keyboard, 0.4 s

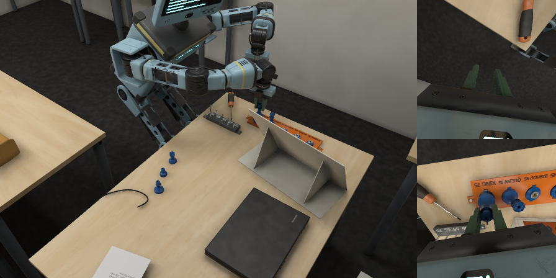R 246 1066 1343, -1 100 0, 86 1 -51, 25. L 242 1034 1580, 0 100 0, -93 0 36, 34. Base. Camera 1898, 0 69 73, 100 0 0

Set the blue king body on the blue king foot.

R> d1 f15 s1 x25
